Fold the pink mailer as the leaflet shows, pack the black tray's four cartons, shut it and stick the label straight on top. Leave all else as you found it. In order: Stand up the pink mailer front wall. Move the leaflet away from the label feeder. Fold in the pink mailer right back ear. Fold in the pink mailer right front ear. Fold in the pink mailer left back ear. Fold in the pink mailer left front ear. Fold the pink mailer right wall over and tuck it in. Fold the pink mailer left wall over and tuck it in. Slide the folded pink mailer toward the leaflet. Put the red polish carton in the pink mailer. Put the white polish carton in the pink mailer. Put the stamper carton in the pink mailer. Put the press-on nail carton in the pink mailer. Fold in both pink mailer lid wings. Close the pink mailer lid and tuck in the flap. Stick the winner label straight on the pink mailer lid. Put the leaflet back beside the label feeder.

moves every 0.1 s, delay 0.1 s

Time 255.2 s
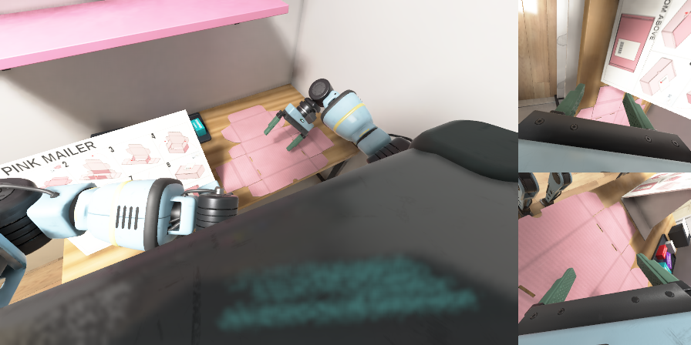C557 R518626366436569466425434507110e584592314 L469620304475584549462445575070e406573271

R499498503e499517501 L498501502503500501500e502541492
R499495502e498504500 L499497502e503519494
Re498498500
R500503499500499500500
hold
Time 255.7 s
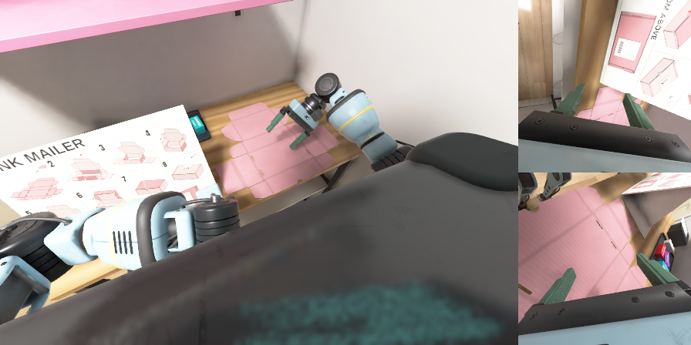C557 R518621364435569467426433506110e585591312 L470616301475582551463443573070e408579265

R500502499500500500460 L501501500
R500502499500500500460 L509502502500500499500e506496506
R501503500500500500460 L520504504501501498500e513492512
R501505500500500500460 L533506508502503496500e521496513
R501506500500500499460 L544507511503505494500
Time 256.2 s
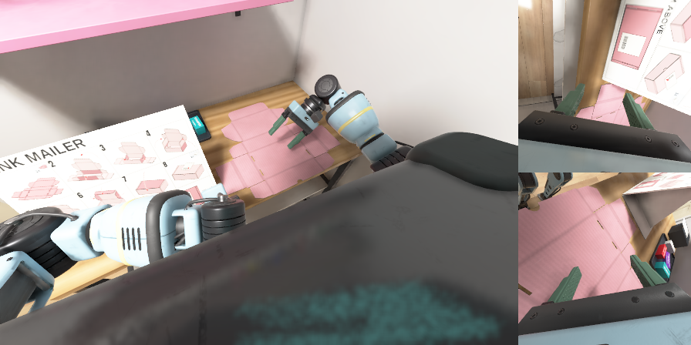C557 R519622364436569467426433505075e585591311 L476618303477582552463443573070e414577269

R501507500500500499460 L550508512503505493500
R500507500500500500460 L552509513503505493500
R501508500500500500470 L553509513504505493500
R501508500500500499500 L553508513504506493500e535505506
R501507500 L552509513504506492500e534508501
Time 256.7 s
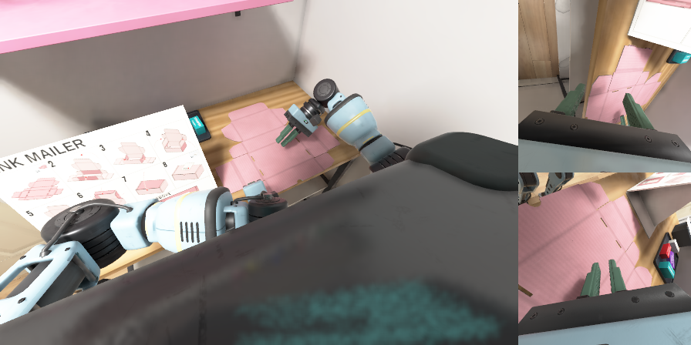C557 R519626364436570467425434505007e585592311 L504622310492580559462443573070e434581273

R500506500 L548508512503505493500e532510497
R500504500 L538506509503504495500e526506498
R501504500 L528505507502503496500
R501502500501500499500 L514503504
hold
